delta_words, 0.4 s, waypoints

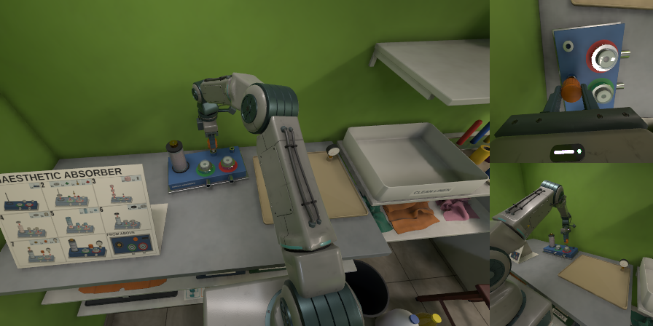R -131 604 676, -1 100 0, 23 0 -97, 37. Base. Camera 723, 0 73 68, 100 0 0

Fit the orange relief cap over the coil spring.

R down 4 tipaway 0 close 10 B500500500
